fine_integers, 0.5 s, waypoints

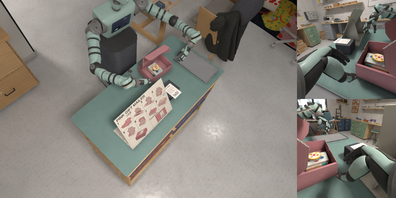R 629 -169 938, -36 54 -76, 77 63 7, 36, tips 13 15 104, 17 63 105, 3 63 106. L 636 167 940, -38 -51 -77, -75 66 -7, 36, tips 13 -15 105, 18 -63 106, 3 -63 105. Base. Camera 1217 -752 2239, -31 34 -89, 66 75 5
62866,-16871,93798,-10424,-22704,-4744,3563,1313,1503,10407,1733,6326,10527,347,6324,10553,63565,16740,93950,10094,-22918,4513,3558,1254,-1495,10463,1786,-6316,10562,342,-6311,10541,0,0,0

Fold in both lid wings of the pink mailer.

57201,-15237,98589,-8434,-26732,-3550,3561,1297,1517,10407,1729,6333,10524,351,6332,10549,58269,15051,98524,7813,-26634,3461,3595,1237,-1510,10463,1790,-6308,10565,399,-6305,10535,13,10,3
